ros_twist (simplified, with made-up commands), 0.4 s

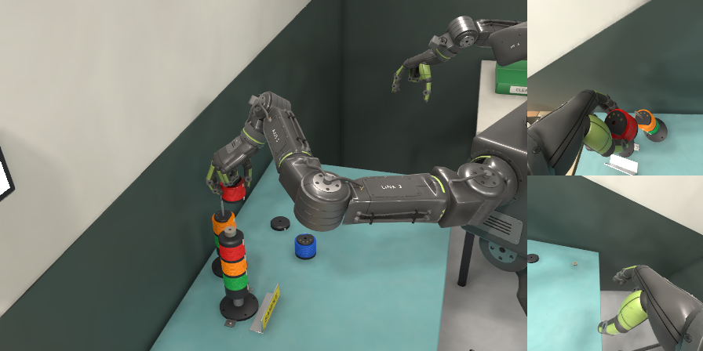R 464 -191 1116, 1 21 -98, 100 1 1, 83, tips 15 -2 124, 24 95 126, 7 96 125, -10 40 66, -22 39 60. L 526 444 1078, 5 -2 -100, -50 -87 0, 49, tips 15 -11 125, 24 -76 125, 6 -74 125, -10 -42 56, -22 -41 51. Base. Camera -371 1116 1798, 64 -55 -53, -68 -73 -6

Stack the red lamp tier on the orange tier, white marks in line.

right_twist: {linear: {x: 0.000, y: 0.000, z: 0.000}, angular: {x: 0.00, y: 0.00, z: 0.00}}
right_gripper: {position: 0.083}
right_thumb: {thumb_x: 0.000, thumb_y: 0.000, thumb_z: 0.000}
right_index: {index_x: 0.000, index_y: 0.000, index_z: 0.000}
right_middle: {middle_x: 0.000, middle_y: 0.000, middle_z: 0.000}
right_ring: {ring_x: 0.000, ring_y: 0.000, ring_z: 0.000}
right_little: {little_x: 0.000, little_y: 0.000, little_z: 0.000}
left_twist: {linear: {x: 0.003, y: 0.044, z: -0.001}, angular: {x: 0.00, y: 0.00, z: 0.28}}
left_gripper: {position: 0.034}
left_thumb: {thumb_x: 0.000, thumb_y: 0.000, thumb_z: 0.000}
left_index: {index_x: 0.000, index_y: 0.000, index_z: 0.000}
left_middle: {middle_x: 0.000, middle_y: 0.000, middle_z: 0.000}
left_ring: {ring_x: 0.000, ring_y: 0.000, ring_z: 0.000}
left_little: {little_x: 0.000, little_y: 0.000, little_z: 0.000}
cmd_vel: {linear: {x: 0.000, y: 0.000}, angular: {z: 0.000}}
